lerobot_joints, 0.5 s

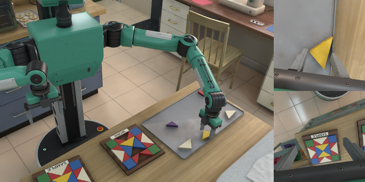R joints 106 56 -86 125 -73 99 -109, 443 -233 1042, 0 0 -100, 0 100 0, 110. L joints 85 55 -98 73 91 -78 -71, 669 468 808, -1 0 -100, 100 0 -1, 55. Torso joints 561. Base. Camera 1350 -375 1853, -67 41 -62, 50 86 4
{"right_j1.pos": 105.9, "right_j2.pos": 56.2, "right_j3.pos": -85.9, "right_j4.pos": 125.1, "right_j5.pos": -72.7, "right_j6.pos": 98.9, "right_j7.pos": -109.4, "right_grip.pos": 100, "left_j1.pos": 84.9, "left_j2.pos": 54.6, "left_j3.pos": -97.6, "left_j4.pos": 73.0, "left_j5.pos": 90.8, "left_j6.pos": -77.9, "left_j7.pos": -71.3, "left_grip.pos": 50, "t1.pos": 561.4, "forward.pos": 0.0, "left.pos": 0.0, "turn_left.pos": 0.0}

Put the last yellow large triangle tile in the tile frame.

{"right_j1.pos": 105.9, "right_j2.pos": 56.2, "right_j3.pos": -85.9, "right_j4.pos": 125.1, "right_j5.pos": -72.7, "right_j6.pos": 98.9, "right_j7.pos": -109.4, "right_grip.pos": 100, "left_j1.pos": 84.5, "left_j2.pos": 54.4, "left_j3.pos": -97.5, "left_j4.pos": 72.8, "left_j5.pos": 90.8, "left_j6.pos": -77.8, "left_j7.pos": -71.3, "left_grip.pos": 33, "t1.pos": 561.4, "forward.pos": 0.0, "left.pos": 0.0, "turn_left.pos": 0.0}
